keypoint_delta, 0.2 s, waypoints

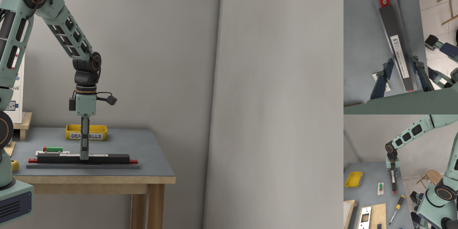R -244 514 1733, 0 100 0, 16 0 -99, 52. Base. Camera 566, 1 22 98, 100 -6 0

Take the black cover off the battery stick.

R500505500500500500500501500 B500500500
